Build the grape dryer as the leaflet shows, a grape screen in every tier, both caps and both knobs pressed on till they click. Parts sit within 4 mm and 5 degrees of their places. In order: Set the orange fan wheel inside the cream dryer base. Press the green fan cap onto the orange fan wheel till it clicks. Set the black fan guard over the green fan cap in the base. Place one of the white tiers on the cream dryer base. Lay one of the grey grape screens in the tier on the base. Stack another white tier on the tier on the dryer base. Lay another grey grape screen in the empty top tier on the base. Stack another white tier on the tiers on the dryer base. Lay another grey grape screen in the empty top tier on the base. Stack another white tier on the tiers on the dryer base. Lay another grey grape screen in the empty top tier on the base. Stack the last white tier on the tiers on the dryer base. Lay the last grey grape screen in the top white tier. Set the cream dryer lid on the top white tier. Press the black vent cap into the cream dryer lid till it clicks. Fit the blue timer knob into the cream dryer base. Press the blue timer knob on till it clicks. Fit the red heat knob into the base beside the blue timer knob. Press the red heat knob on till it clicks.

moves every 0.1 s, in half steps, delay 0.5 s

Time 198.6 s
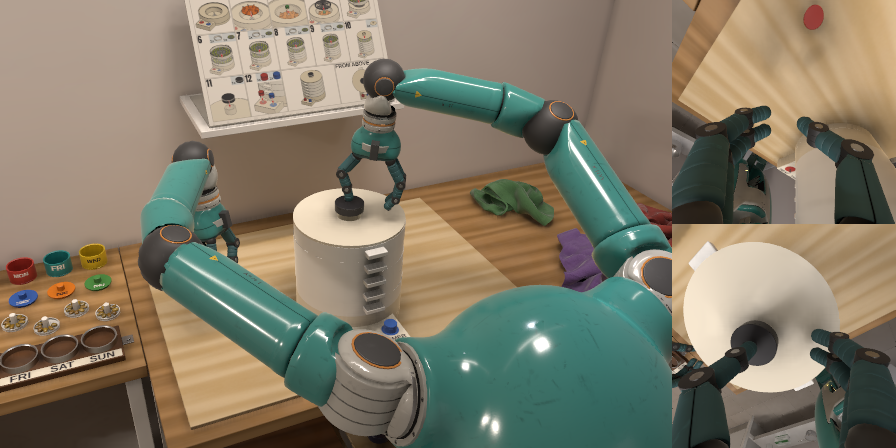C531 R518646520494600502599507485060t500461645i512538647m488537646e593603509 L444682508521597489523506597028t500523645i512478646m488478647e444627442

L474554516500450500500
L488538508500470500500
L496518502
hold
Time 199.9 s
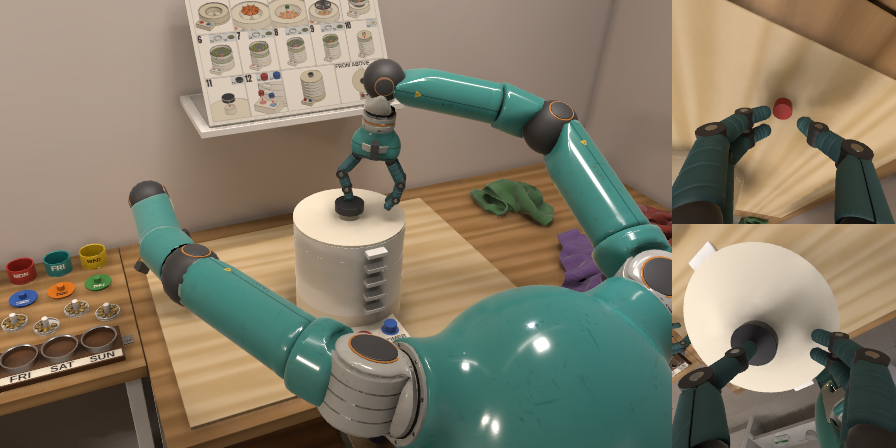C531 R518646520494600502599507486060t500461645i512538647m488537646e593603509 L426702521521597511435506576028t500523645i512478646m488478647e446639448

Lt500495500i500505500m500506500
Lt500501500m500501499
Lt500499500i500501500m500502499
Lt500495498i500502499m500504498
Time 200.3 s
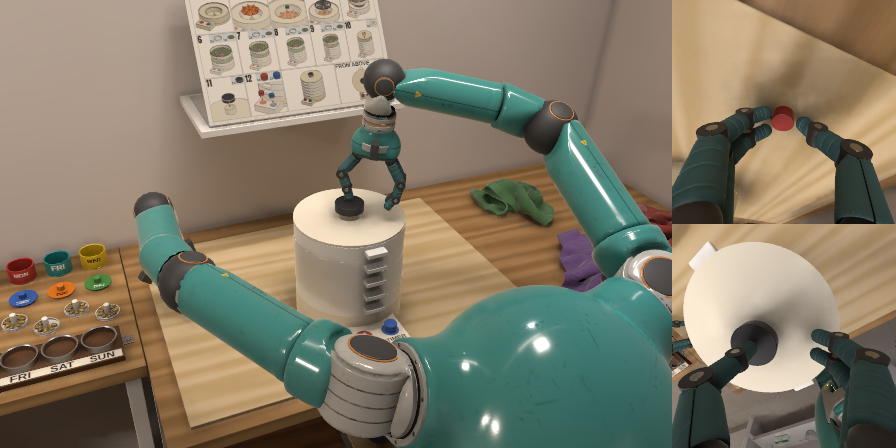C531 R518646520494600501599507486060t500461645i512538647m488537646e593603509 L427707521521597511435505576022t500520645i512480646m488481647e446642447

Lt500491497i500504498m500506498
L502500500t500490497i500506498m500508498
L514484494500498500500t500491497
L528466488500494500500
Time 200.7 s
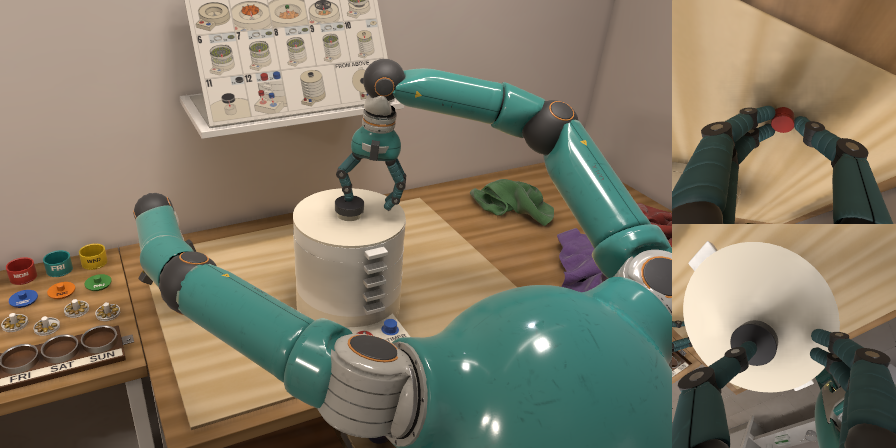C531 R518646520494600502599506485060t500461645i512538647m488537646e593603509 L427707521521597511435505576020t500520646i512482647m488483647e446642447

L548464477500490500500t500494498i500504499m500506498e467454444
L568474465500488500500e465454436
Rt500499501 L581478455500486500500e469458434
L589476451500484500500m500507498e477458438
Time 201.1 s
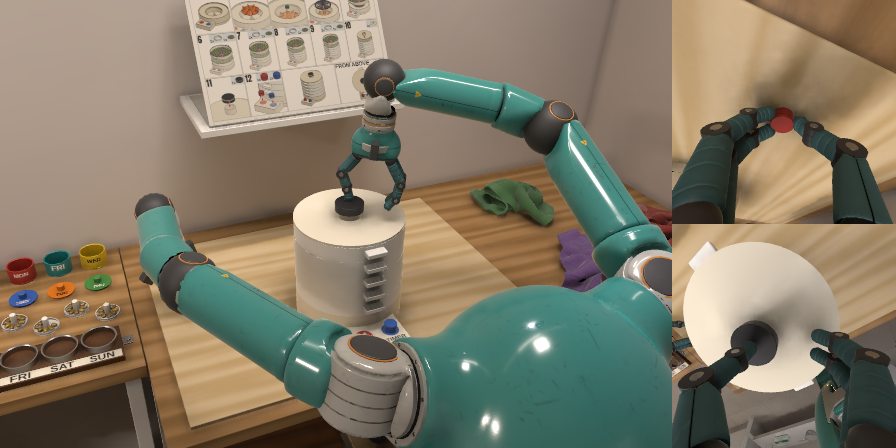C531 R518646520494600501599507486060t500461645i512538647m488537646e594603509 L428706520521597511435505576017t500518645i512483646m488483647e444641445

L593478447500484498500t500492497i500505498
L593482443498484498500i500506498m500508497
L591480441498484498500
L589478441500484498500t500493498i500505499m500507498
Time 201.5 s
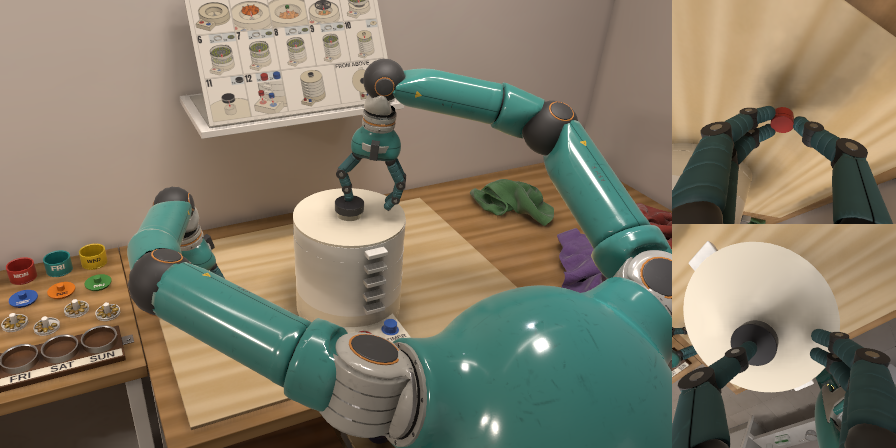C531 R518646520494600501599507486060t500461645i512538647m488537646e594604509 L442700513519597513428504569018t500518645i512483646m488483647e437631432

L589478445500484498500t500492497m500507498
L591476447498484498500
Rt500499500 L593474453498484498500t500491497i500506498
L596474461498484498500e510474516
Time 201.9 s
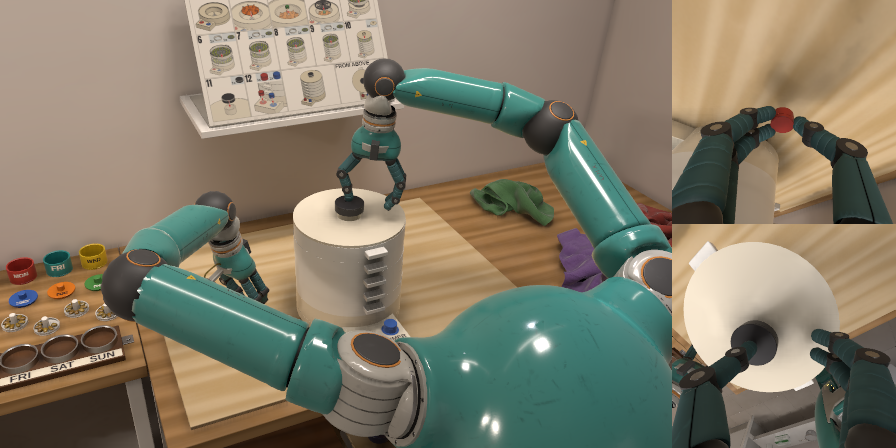C531 R518645520494600501599507485060t500461646i512538647m488537646e593603509 L460695503517597516421504561017t500518645i512483646m488483647e435625423

L600476471498484498500e518472536
L604476481498484500500t500494498i500504499m500506498e527472556
L602490489498484500500e533478570
L594506499500486498500e541484576
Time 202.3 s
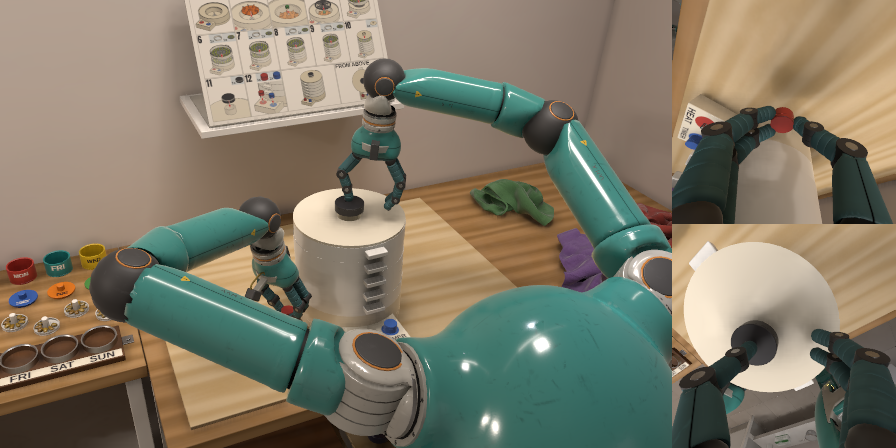C531 R518645520494600501599507485060t500461646i512538647m488537646e594603509 L480690491516597518414504550017t500518645i512483646m488483647e434620417

L566526501500490498500
L526544502
L504540502500498498500
L498520500
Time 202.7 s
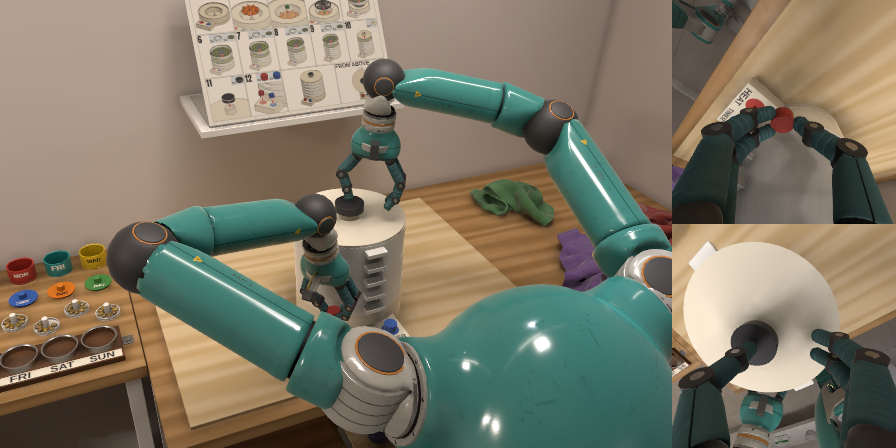C531 R518645520494600502599506486060t500461646i512538647m488537646e593603508 L503684485513597519408504540017t500518645i512483646m488483647e438614424

hold
hold
hold
L500506504500500502500
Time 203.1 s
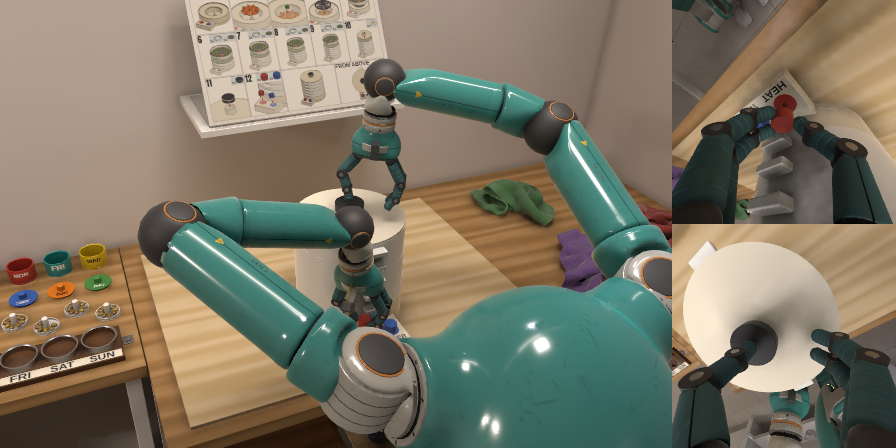C531 R518646520494600501599507486060t500461645i512538647m488537646e593604509 L514692485512597520406505534018t500518645i512483646m488483647e445615438

L502512508500500504500
L502514510500500504500
L502514508
L500516504500500502500
L500518502
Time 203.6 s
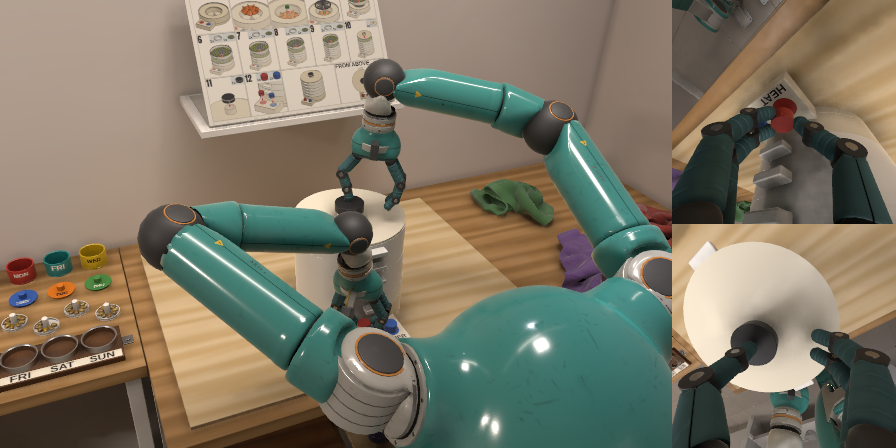C531 R518646520494600501599507486060t500461645i512538647m488537646e593604509 L514692485513597520406505534018t500518645i512483646m488483647e444615437

L500518502
L500514500
L498508500
Rt500500501
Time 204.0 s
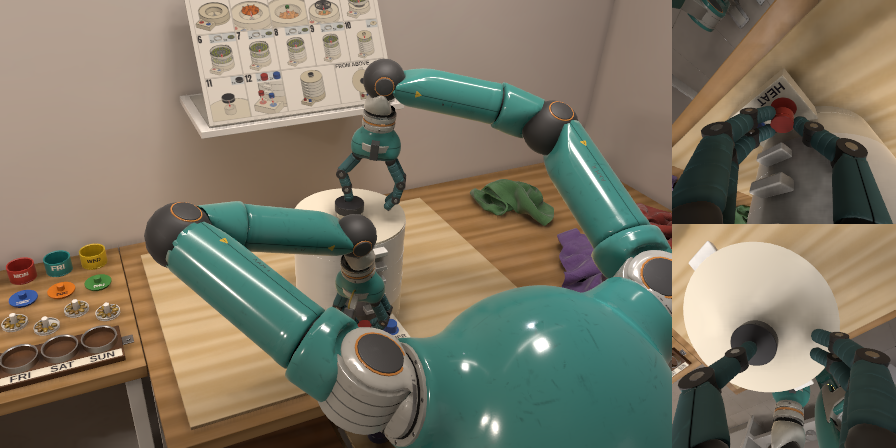C531 R518646520494600501599507486060t500461645i512538647m488537646e593604509 L514695486510597520406503534018t500518645i512483646m488483647e446616441

Rt500500501 Lt500493497i500505498
Rt500501500 Lt500492497i500506498m500507498
Rt500500499 Lt500494498i500504499m500506499
L500504500t500498500i500501500m500502500
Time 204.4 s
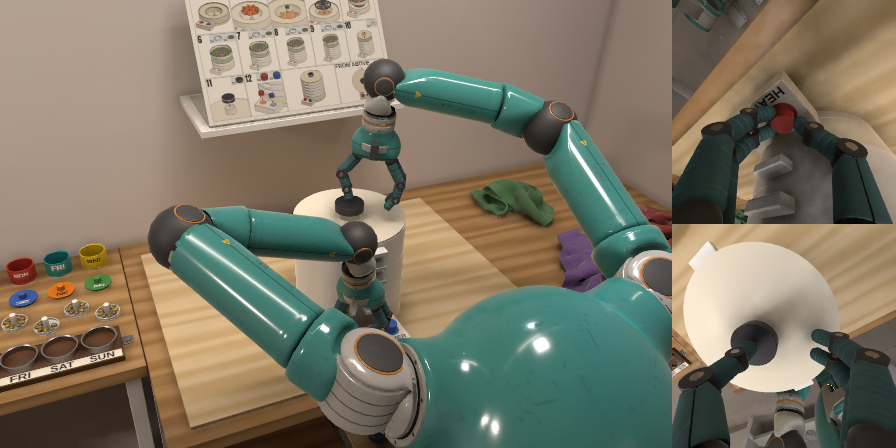C531 R518646520494600501599507486060t500461645i512538647m488537646e593604509 L514699487509597520406502534017t500518645i512483646m488483647e446618442

L500506500t500501500i500499500m500499500
Rt500500501 Lt500502500i500497500m500498500
Lt500503500i500496501m500496500
Lt500503500i500495501
L498502500i500495501
L498490500i500494502
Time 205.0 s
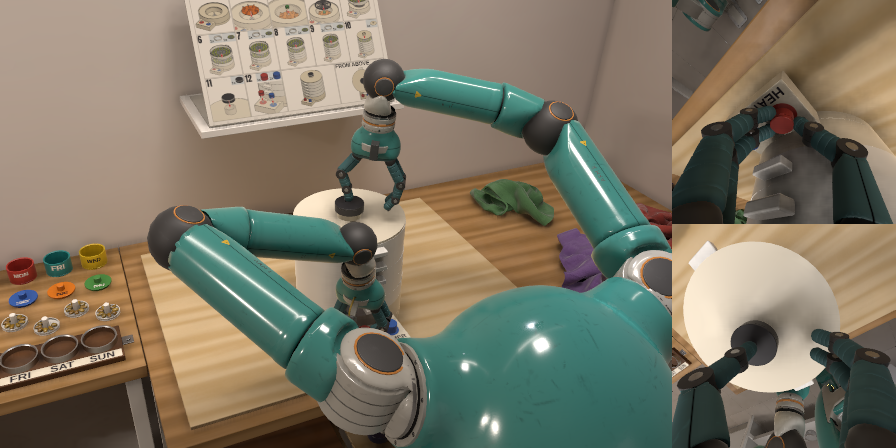C531 R518646520494600501599507486060t500461645i512538647m488537646e593604509 L514699487510597521406502534018t500518645i512483646m488483647e446618442

L502476498i500494502
L510474496i500498501m500499500
L518482494
R498518500 L524490492i500501499e516488514
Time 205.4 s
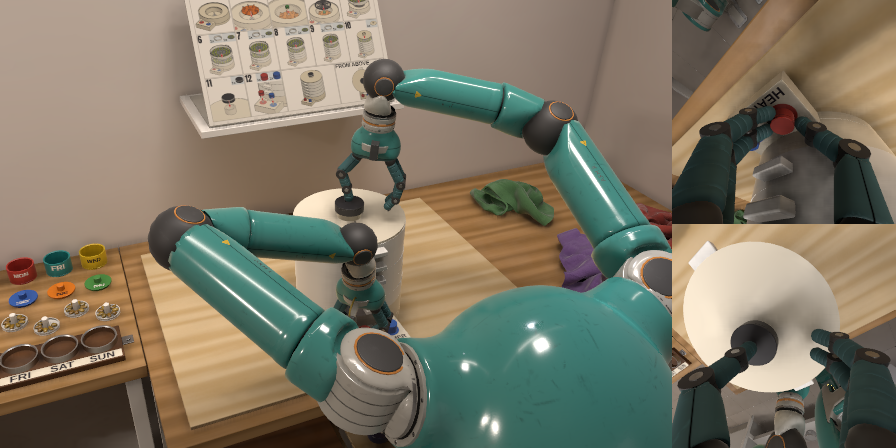C531 R518646520494600501599507486060t500461645i512538647m488537646e593604509 L514699487510597520406502534023t500522645i512482645m488479647e446619442

R498526500 L524498492m500500499e516492516
R500526498 L516512494e510500514
L504524498t500501500
R498524500 L500528500
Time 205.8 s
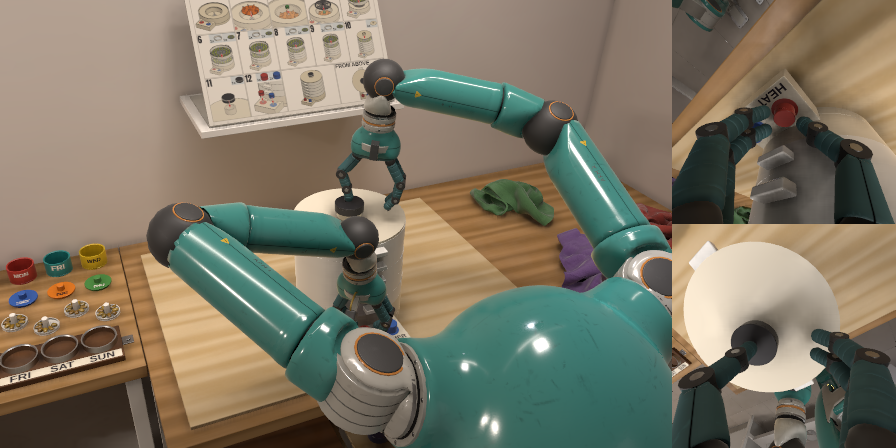C531 R518646520494600501599507486060t500461645i512538647m488537646e593604509 L516695486510597520406502534027t500522645i512477647m488479647e447616442

L500534500
L500534500t500502502
Lt500503503
Rt500500502
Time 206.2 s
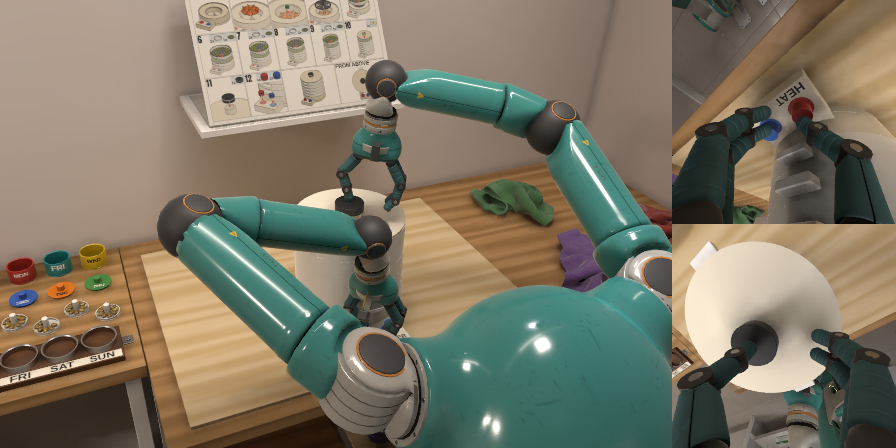C531 R518646520492600502599509485060t500460645i512538647m488537646e595604509 L520695485509597521406501534026t500522645i512478646m488479646e449615445

Lt500504504
R498522500 L500528500t500505504
R498514500 L500510500t500505505
R498508500 L500494500t500505505
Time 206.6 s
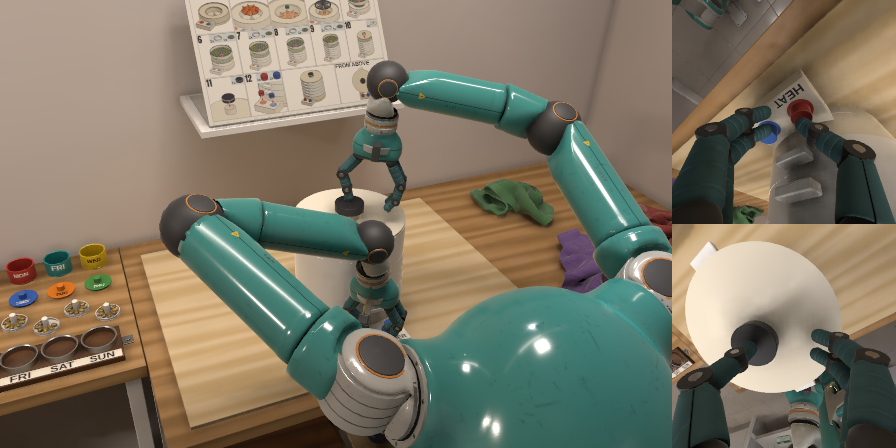C531 R518646520491600502598509485060t500461645i512538647m488537646e595604509 L520696485507597522406499533025t500521643i512478646m488479646e450616445

R496506500 L500494500t500505504
L498496502
hold
Lt500500499
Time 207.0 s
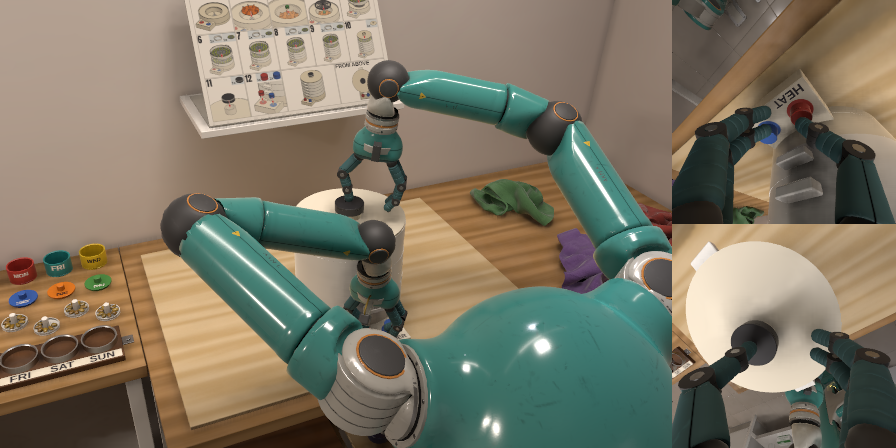C531 R518646520491600502598509485060t500460646i512538647m488537646e595604510 L520696485507597522406499534026t500521644i512478646m488479646e450615446

Lt500498497
Rt500500499 Lt500497497
hold
L498504500
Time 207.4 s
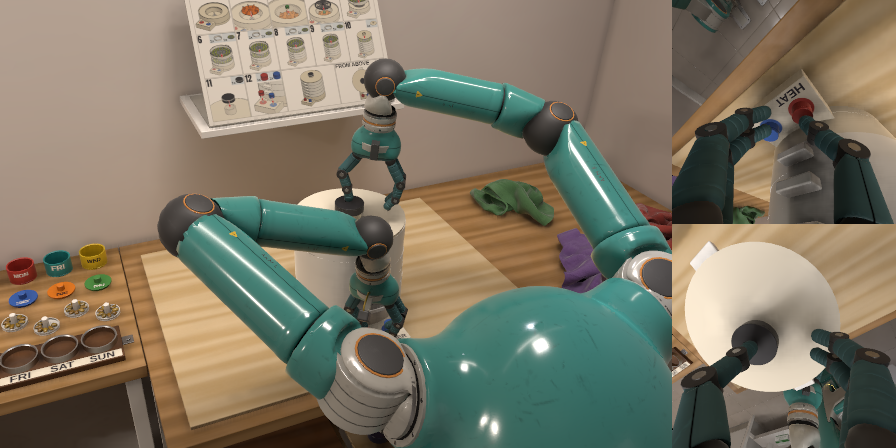C531 R517645520493600502599507486059t500461646i512538647m488537646e594604509 L520694484509597520406502534030t500526648i512478646m488479646e449615445

hold
Rt500499500
hold
hold
L492482500498500500500t500509500i500491500m500490500
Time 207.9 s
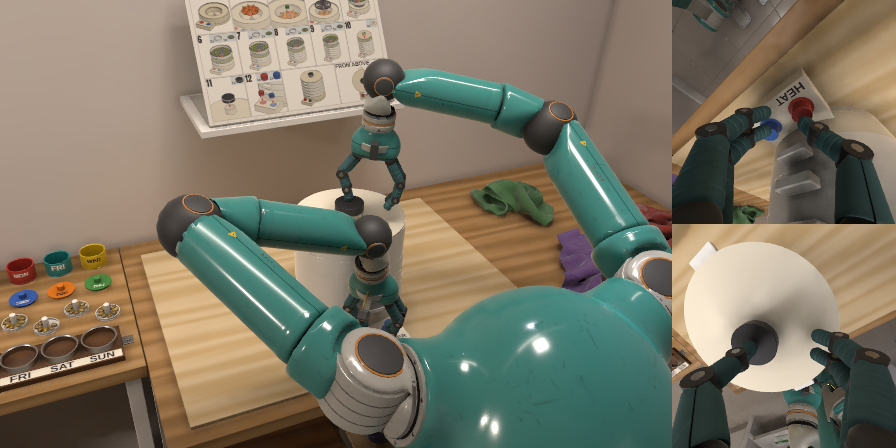C531 R517645520494600502599507486059t500461646i512538647m488537646e593604509 L520694485509597520406502534028t500524645i512478646m488479646e449615444

R500502500t500495501i500504500m500505500 L480462498t500517500i500483500m500482500
R500478498t500494501i500505500m500506500 L450462493494500502500t500519500i500481500m500480500e477478452
R506458500t500493500 L422474489492500504500
R542474506500500498500t500498500 L410480487490500504500m500493500
R582512513498500496500 L406486485488500504500i500497500
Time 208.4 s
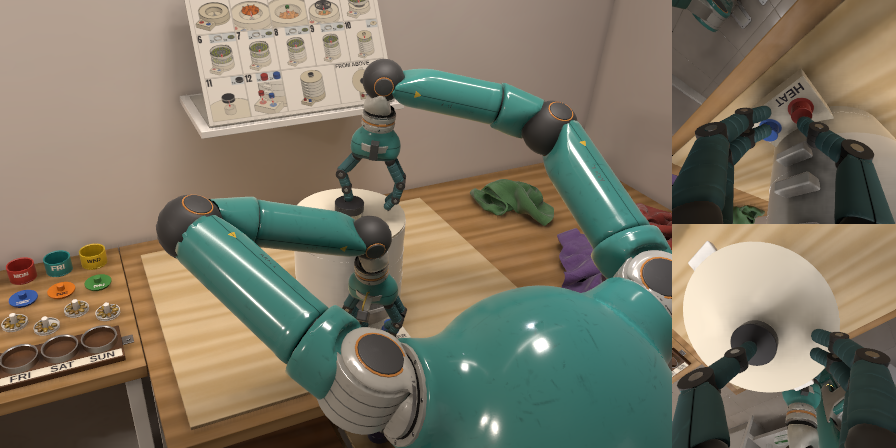C531 R518646520494600501599506486060t500461645i512538647m488537646e593604509 L520694484509598520406502534028t500524645i512478646m488478646e449615444

R600532519t500502500 L408480489490500506500
R600542517498500498500 L410478489492500506500
R598546515500500496500 L408478487490500506500
R596546513500500496500 L406478487490500506500
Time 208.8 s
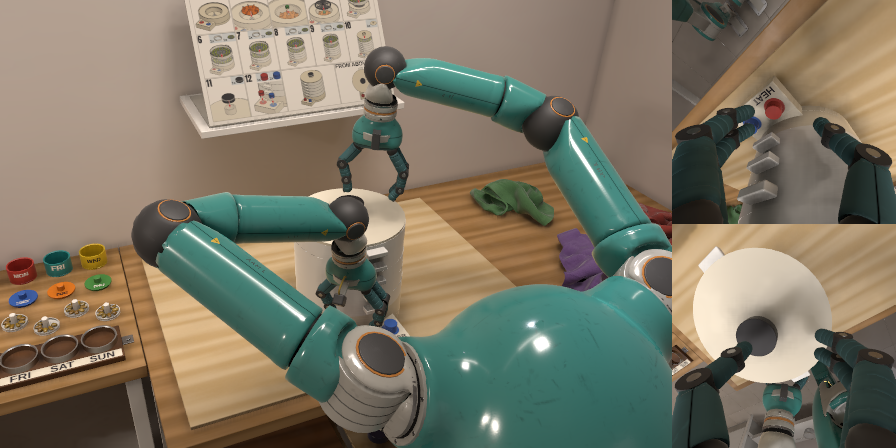C531 R519640520495600501599505486071t500454646i512542647m488542646e593601507 L507686483508598516406502534066t500543645i512459646m488458646e444612434

R594548515 L408480489490500506500e492498458
R596550515498500496500e592522495 L412486491490500504500e494498464
R598548515e588520489 L432498493492500504500
R596546515e588522483 L454508495496500504500
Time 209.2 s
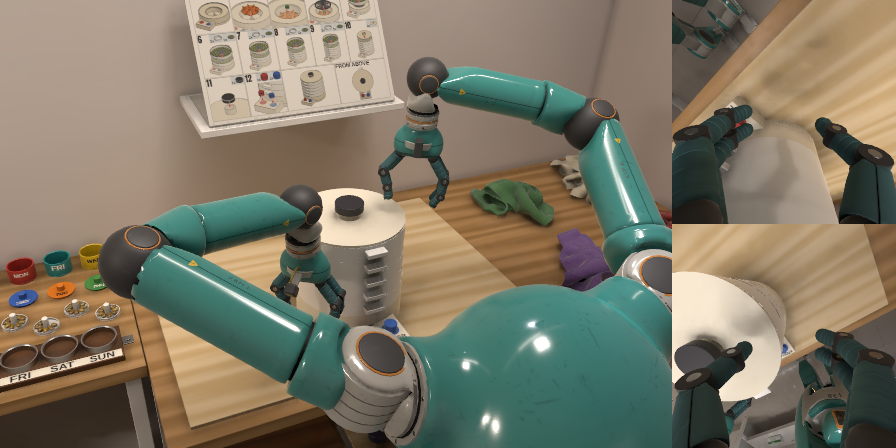C531 R541647523496600501599504486070t500456646i512542647m488543646e613604513 L486682480504600509406501534069t500544645i512457646m488457647e437613419

R594550515498500496500e584524479 L476510496
R596552515e580522473 L492504498498500502500
R592552513500500496500
R586556513
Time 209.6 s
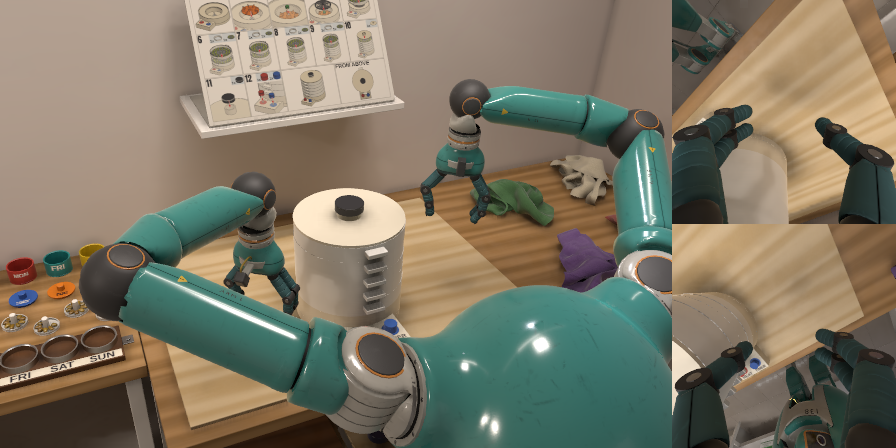C531 R565659526499600501599502486070t500456646i512542647m488543646e639610513 L465678477501600501406501534069t500544645i512457646m488457647e434613408

R564554509
R538546506500500498500
R518526504
R504508502
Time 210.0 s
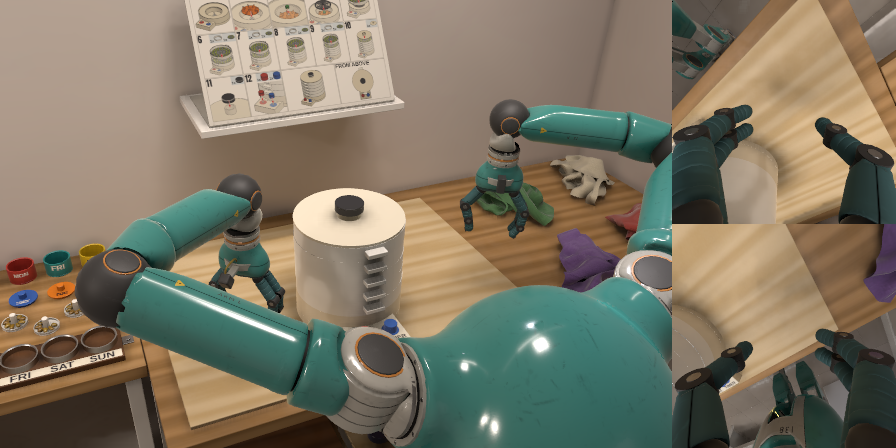C531 R586670529501600500599500486070t500456646i512542647m488543646e657615507 L462679476500600500406500534069t500544645i512457646m488457647e434614408

hold
hold
hold
hold
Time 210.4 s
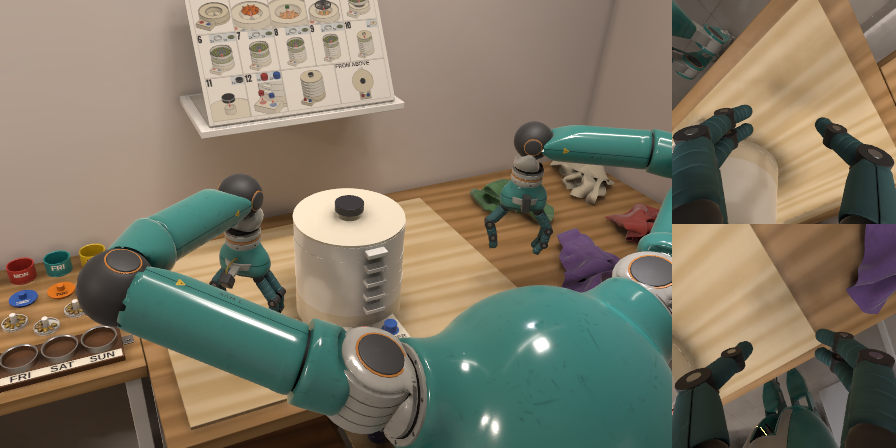C531 R596679531502600500599499486070t500456646i512542647m488543646e665619503 L462679476500600500406500534069t500544645i512457646m488457647e434614408

hold
hold
hold
hold
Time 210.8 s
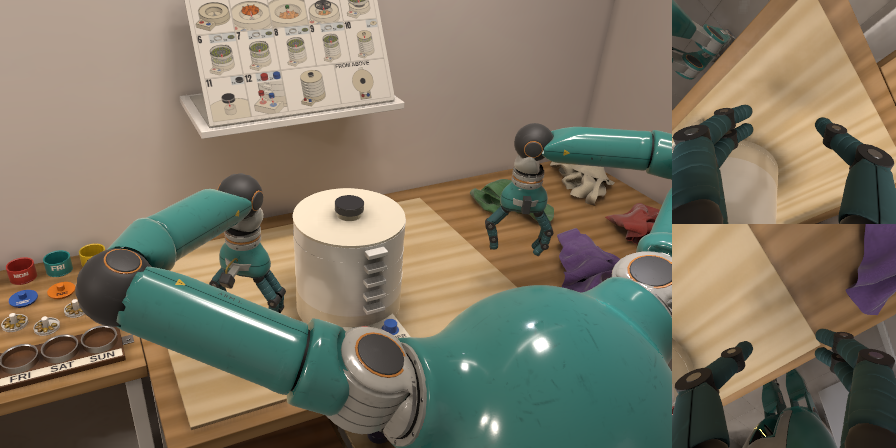C531 R596679531502600500599498486070t500456646i512542647m488543646e665619503 L462679476500600500406500534069t500544645i512457646m488457647e434614408

hold
hold
hold
hold
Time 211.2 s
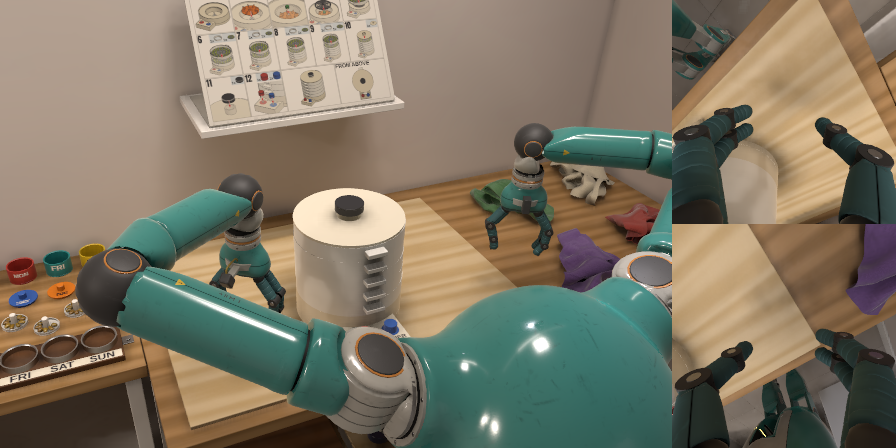C531 R596679531502600500599498486070t500456646i512542647m488543646e665619503 L462679476500600500406500534069t500544645i512457646m488457647e434614408

done
